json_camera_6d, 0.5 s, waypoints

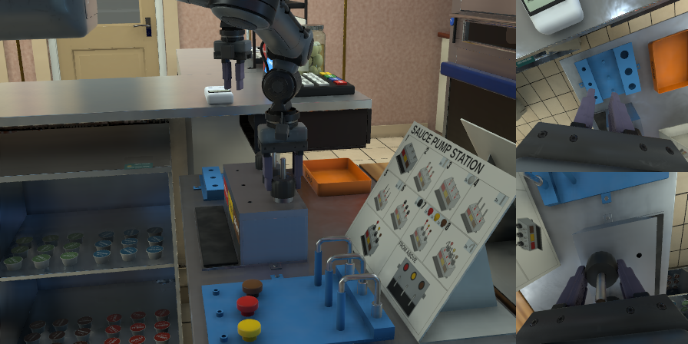R 52 22 1262, 2 95 31, -99 6 -13, 51. L -68 -243 1689, 2 95 31, 93 10 -35, 26. Base. Camera 561, -2 -95 -31
{"right": {"position": [0.052, 0.022, 1.262], "rotation": [0.139, 0.305, -0.942, -0.990, 0.062, -0.126], "gripper": 0.051}, "left": {"position": [-0.068, -0.243, 1.689], "rotation": [0.360, -0.295, 0.885, 0.933, 0.096, -0.347], "gripper": 0.026}, "base": [0.000, 0.000, 0.000]}

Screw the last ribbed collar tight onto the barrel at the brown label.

{"right": {"position": [0.050, 0.025, 1.260], "rotation": [-0.751, 0.216, -0.624, -0.660, -0.222, 0.718], "gripper": 0.046}, "left": {"position": [-0.068, -0.243, 1.688], "rotation": [0.360, -0.294, 0.886, 0.933, 0.096, -0.347], "gripper": 0.026}, "base": [0.000, 0.000, 0.000]}
